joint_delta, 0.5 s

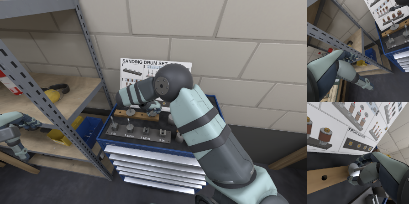R joints 126 -7 27 83 69 -31 59, 535 -207 49, -1 -1 -100, 13 -99 1, 37, tips 13 13 104, 20 63 105, 5 62 105, -8 34 49. L joints 169 45 60 126 73 -23 -12, 399 199 272, 1 -1 -100, -100 0 -1, 81, tips 13 10 103, 18 -89 104, 3 -89 105, -11 -90 102. Torso joints 770. Base. Camera 131 -32 549, 67 -29 -68, -39 -92 0

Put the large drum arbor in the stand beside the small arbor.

R622467547589512419535485t500511499i500496499m500494499r500501498 L500499500499500499499500 B500500500
